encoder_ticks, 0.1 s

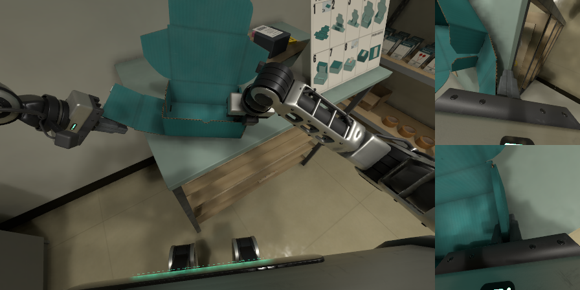R joints 42 31 -49 118 33 -95 61, 472 -111 27, 50 11 -86, -3 -99 -14, 9. L joints 22 61 -21 121 -102 68 -118, 431 214 58, 37 -51 -78, -28 74 -62, 0. Torso joints 345. Base. Head -6 54. Camera 112 -8 388, 58 -6 -81, -10 -99 0
2526,2402,1491,3386,2423,971,2743,9,2301,2743,1805,3424,891,2826,709,0,345,0,0,2048,1980,2663

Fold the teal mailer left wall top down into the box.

2546,2387,1459,3381,2400,945,2725,0,2449,2669,1718,3446,802,2946,775,15,345,0,0,2048,1980,2662
